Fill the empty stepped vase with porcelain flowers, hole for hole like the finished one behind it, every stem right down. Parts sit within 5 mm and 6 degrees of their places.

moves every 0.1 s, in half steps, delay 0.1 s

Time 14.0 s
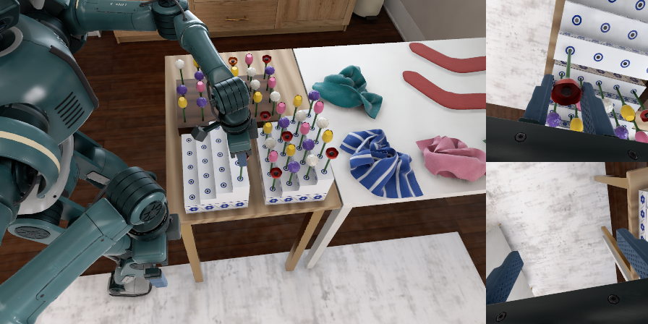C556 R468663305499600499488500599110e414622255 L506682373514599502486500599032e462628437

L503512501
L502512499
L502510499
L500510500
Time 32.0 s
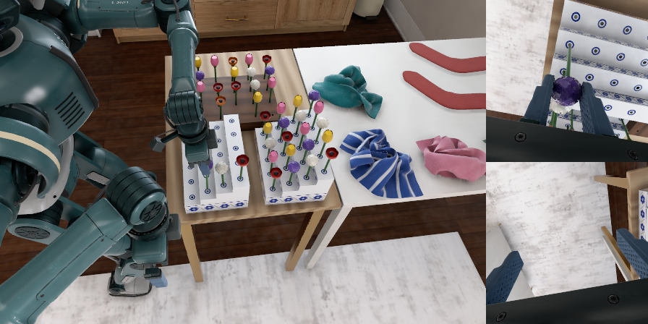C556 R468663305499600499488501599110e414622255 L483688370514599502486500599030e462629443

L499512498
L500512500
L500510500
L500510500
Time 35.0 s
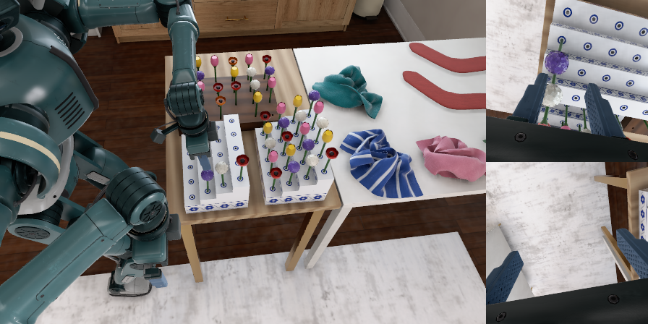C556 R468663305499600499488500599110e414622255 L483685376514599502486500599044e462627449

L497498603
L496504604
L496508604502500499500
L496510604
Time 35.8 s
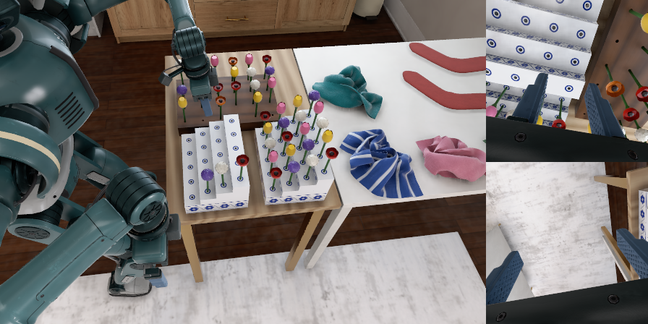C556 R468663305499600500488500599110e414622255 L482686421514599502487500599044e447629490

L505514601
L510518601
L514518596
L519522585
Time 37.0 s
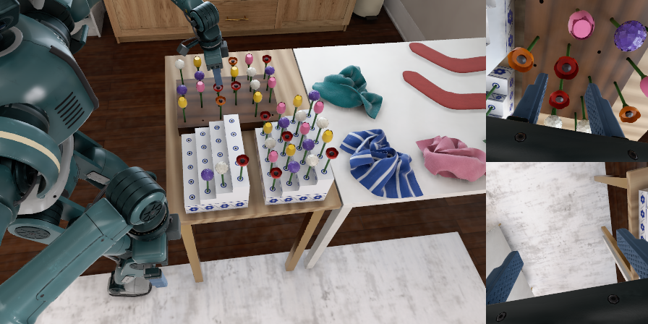C556 R468663305499600499488501599110e414622255 L487696459514599502487500599044e425634510

L498550496
L496556497e504512498
L499544498
L502526499
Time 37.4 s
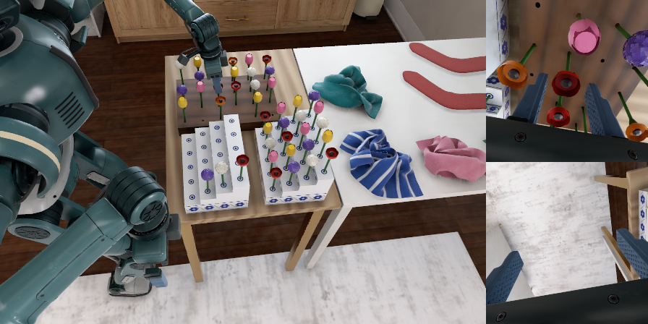C556 R468663305499600499488501599110e414622255 L486705459514599502487500599044e426636510

L500510500
hold
L500498500500500500480
hold
L500500500
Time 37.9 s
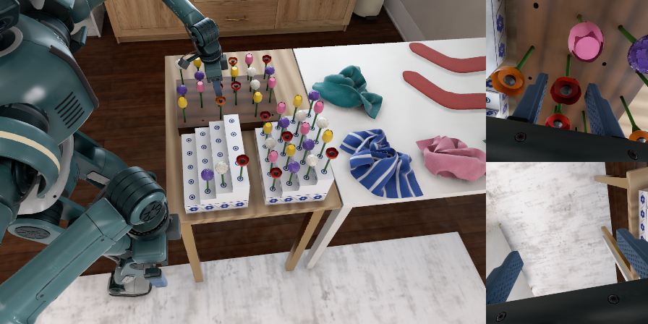C556 R468663305499600499488501599110e414622255 L486708459514599502487500599044e427637509

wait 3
L500500500500500500492
hold
hold
L500484500
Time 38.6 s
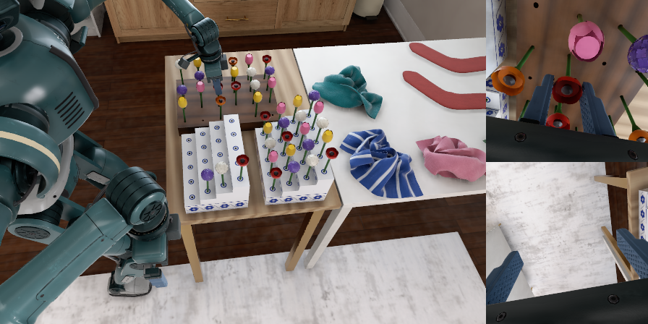C556 R468663305499600499488501599110e414622255 L486708459514599502487500599031e426637509

L500468500
L500462500
L500462500
L500462500
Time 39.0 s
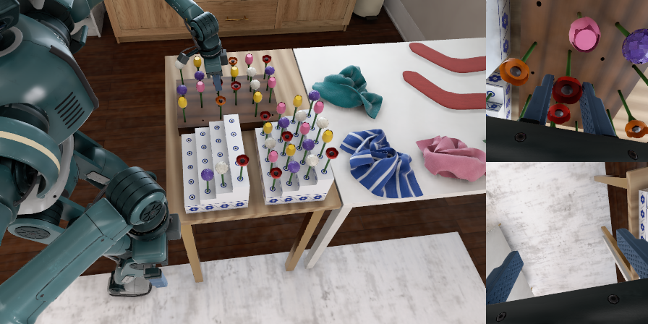C556 R468663305499600499488500599110e414622255 L486702459514599502487500599031e426635510

L499458498
L492446489
L481436476
L463448451
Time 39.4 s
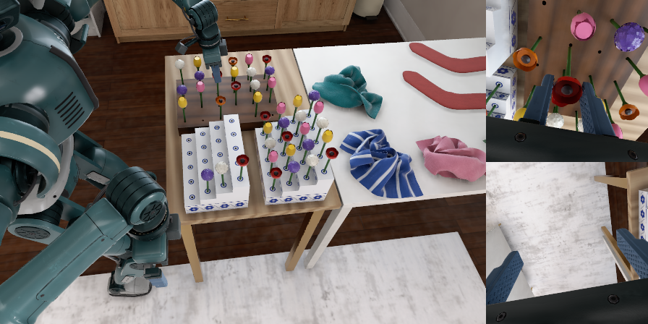C556 R468663305499600499488501599110e414622255 L486692458514599502487500599031e425632510

L446466427
L442484415
L441496409e542486469
L450502404
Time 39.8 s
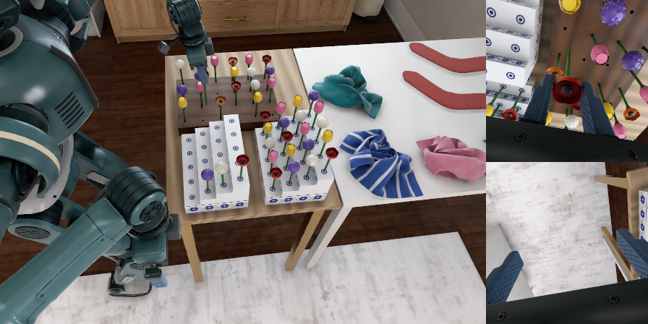C556 R468663305499600499488501599110e414622255 L476684444514599502486500599031e430629507

L461504399
L474506394
L485504393
L494502393
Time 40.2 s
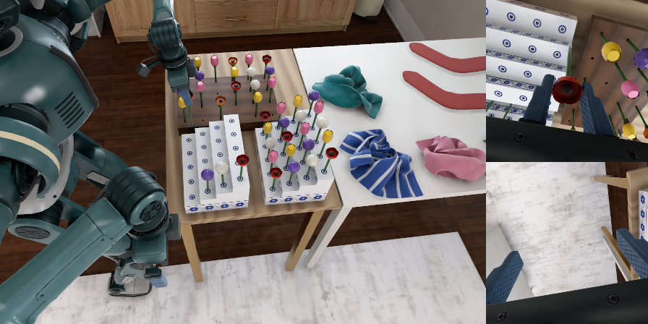C556 R468663305499600499488501599110e414621255 L467685422514599503486499599031e444627494

L503502393498500501500e557494405
L510504393
L514504393
L516504392
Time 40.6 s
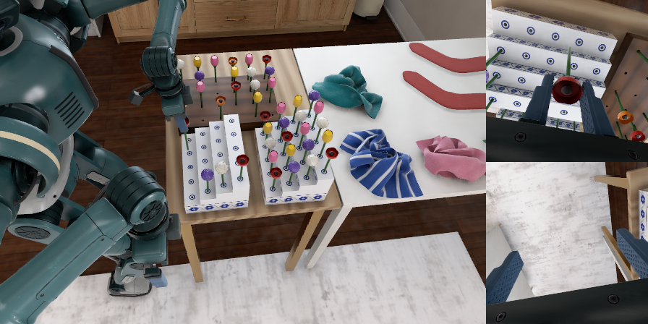C556 R468663305499600499488501599110e414621255 L467685399513599502486499599031e457626472

L517506394
L515508404
L513512421
L511520447
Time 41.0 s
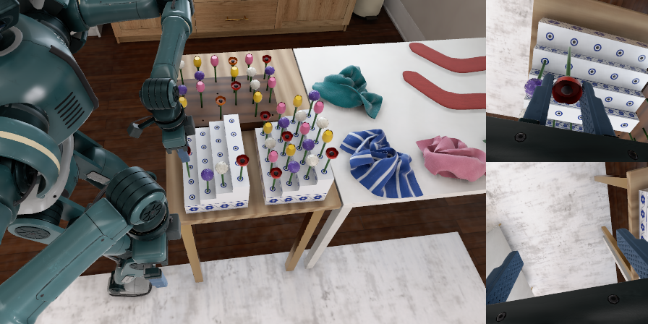C556 R468663305499600499488501599110e414621255 L470687376514599503486499599031e462627450

L507526474
L503530489
L501528497
L500518500
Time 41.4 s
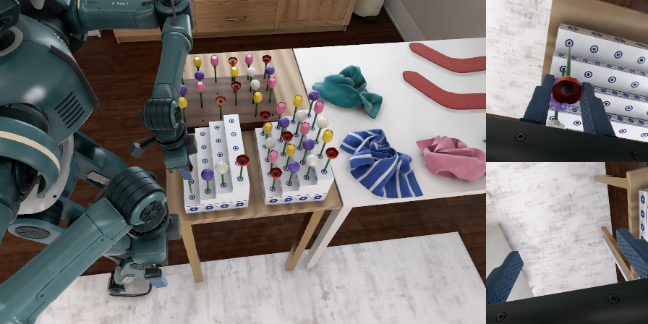C556 R468663305499600499488501599110e414621255 L472692368514599502486500599031e462630442

hold
hold
hold
L500502500
L500506500
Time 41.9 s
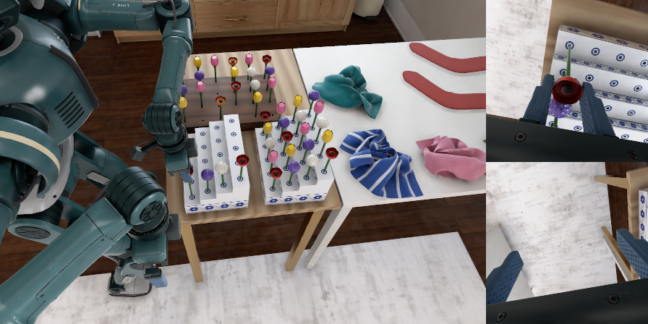C556 R468663305499600499488501599110e414622255 L472694368514599502487500599031e462631442

L502510499
L502512499
L500512500
L498510501
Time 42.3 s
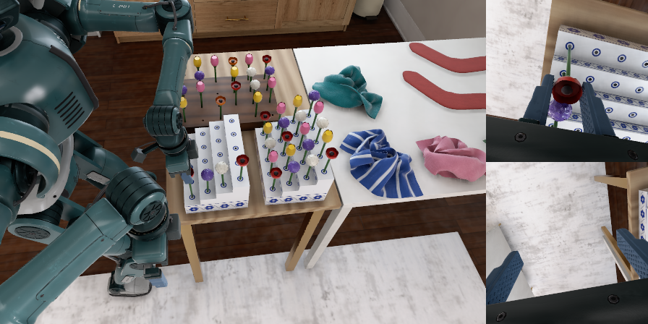C556 R468663305499600499488500599110e414622255 L472696368514599502487500599031e462632442

L500510500
L500512500
L500512500
L500510500
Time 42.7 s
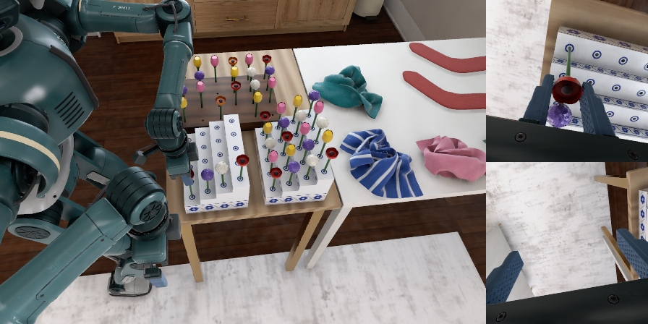C556 R468663305499600499488501599110e414622255 L472699368514599502486500599031e462634442

L500510500
L500512500
L500512500
L500512500
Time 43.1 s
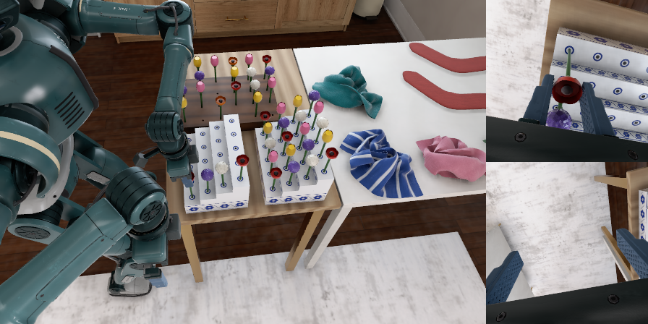C556 R468663305499600499488501599110e414622255 L472701368514599502487500599031e462635441

L500510500
L500510500
L502512499
L503512501
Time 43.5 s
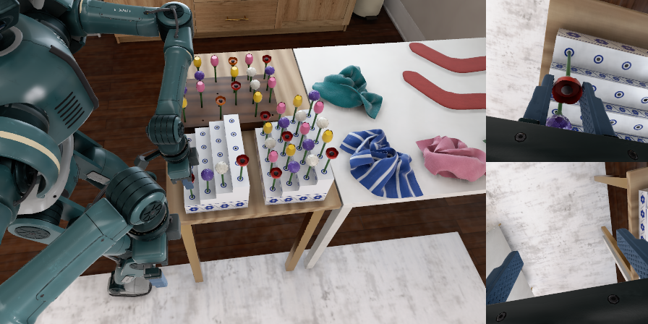C556 R468663305499600499488501599110e414622255 L472704368514599502487500599031e462636441

L501510502
L501510502500500500510
L500508500500500500508
hold
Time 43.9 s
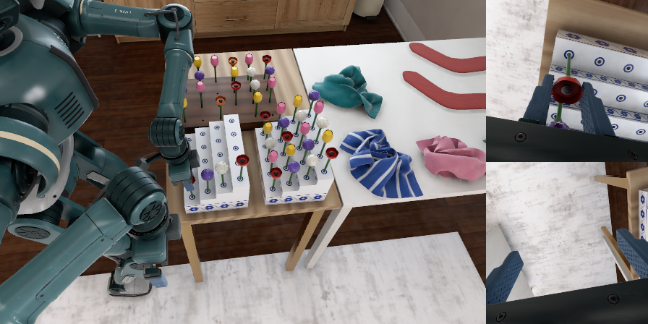C556 R468663305499600499488501599110e414622255 L472706368514599502487500599034e462638441

L500500500
hold
hold
L500474500
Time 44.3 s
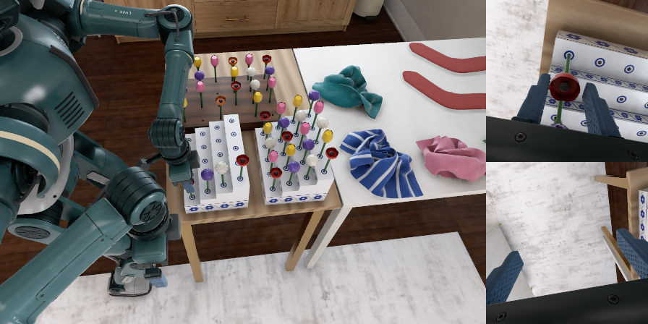C556 R468663305499600499488501599110e414622255 L472707368514599502487500599039e462638441

L500450500
L498446505
L497452515
L490458541
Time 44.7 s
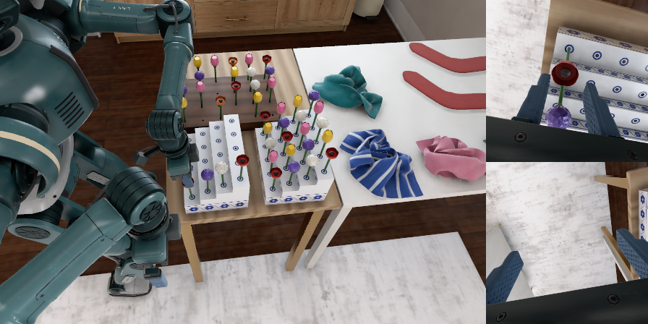C556 R468663305499600499488500599110e414622255 L472698369514599502487500599039e462633442

L482464568
L478472588
L477478595
L478484597
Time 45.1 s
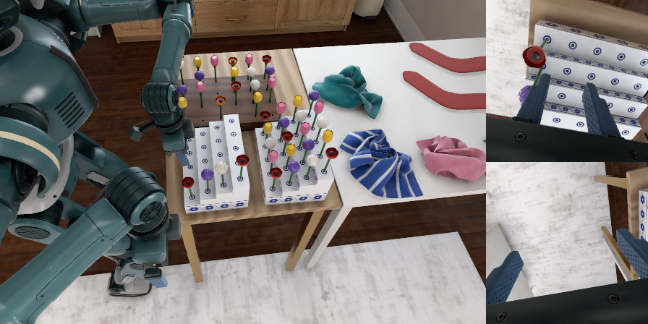C556 R468663305499600499488500599110e414622255 L469690382514599502487500599039e461629456

L478488597
L480494601
L483502601
L485508600
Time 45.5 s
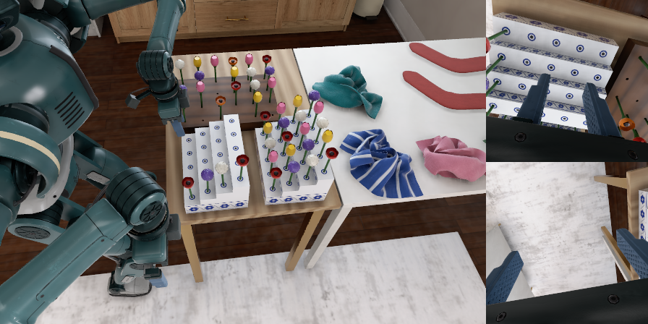C556 R468663305499600500488500599110e414622255 L464688403514599501487501599039e454627478

L486512598
L487516597502500499500e429506584
L489520596e422506579
L492520583
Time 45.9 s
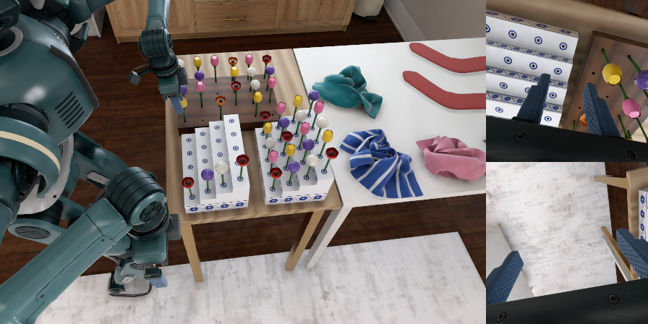C556 R468663305499600500488500599110e414622255 L461690425514599501487501599039e440629498

L494520566
L496520540
L497520520
L498512505
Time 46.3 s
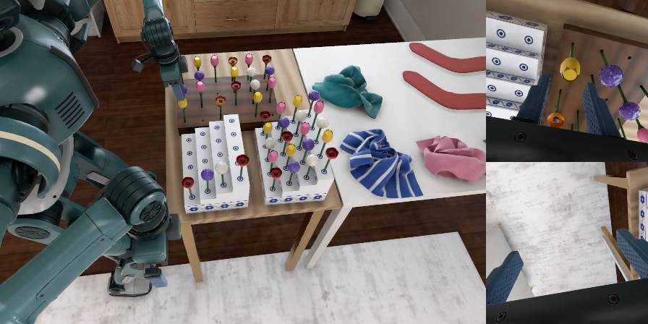C556 R468663305499600499488500599110e414622255 L459694439514599501487500599039e427631509

hold
hold
L502524499
L501548497
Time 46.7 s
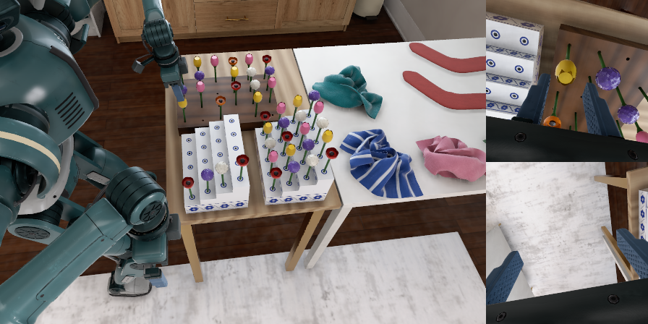C556 R468663305499600499488501599110e414622255 L459696440514599502487500599039e426632509

L501552497
L500542500
L500524500
L500508500
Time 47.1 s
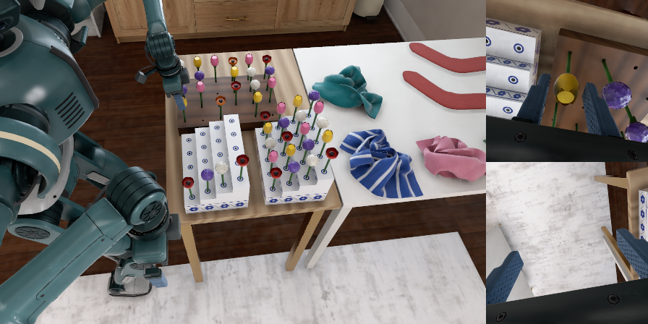C556 R468663305499600499488501599110e414622255 L459706440514599502487500599039e428637509

hold
L500500500500500500481
hold
hold
